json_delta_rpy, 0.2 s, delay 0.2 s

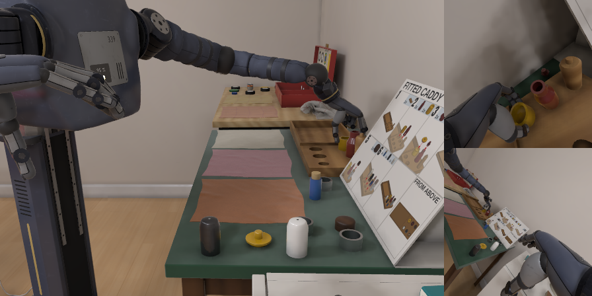R 359 -341 1032, 29 41 -87, 50 71 50, 96, tips 15 -12 123, 21 106 124, 4 106 125, -13 107 122, -28 104 102. L 554 556 810, 0 0 -100, -93 -38 0, 43, tips 14 -15 124, 24 -73 125, 7 -73 125, -10 -43 56, -22 -42 51. Base. Camera 715 -664 1150, -42 86 -29, 90 43 -3

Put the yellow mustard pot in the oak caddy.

{"left": {"position": {"x": 0.4, "y": -0.3, "z": -1.5}, "grip": 0.30, "thumb": {"thumb_x": -1.4, "thumb_y": 18.1, "thumb_z": 3.0}, "index": {"index_x": 1.2, "index_y": -8.6, "index_z": 1.9}, "middle": {"middle_x": 0.2, "middle_y": -8.0, "middle_z": 2.7}}}
